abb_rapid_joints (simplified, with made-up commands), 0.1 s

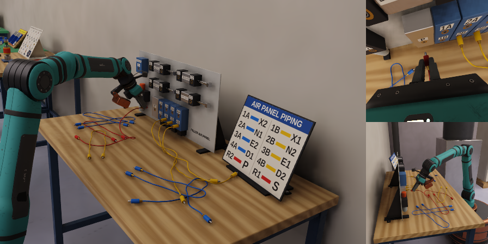R joints -47 13 87 -23 54 -136, 679 560 118, 53 11 -84, 21 -98 0, 12. Base. Camera 192 -1059 617, 38 87 -32, 92 -38 5
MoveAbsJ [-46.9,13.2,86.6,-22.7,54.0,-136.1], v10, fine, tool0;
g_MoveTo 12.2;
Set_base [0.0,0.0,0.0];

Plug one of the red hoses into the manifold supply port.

MoveAbsJ [-46.2,14.6,87.5,-22.9,51.5,-135.8], v200, fine, tool0;
g_MoveTo 0.1;
Set_base [0.0,-0.1,0.0];
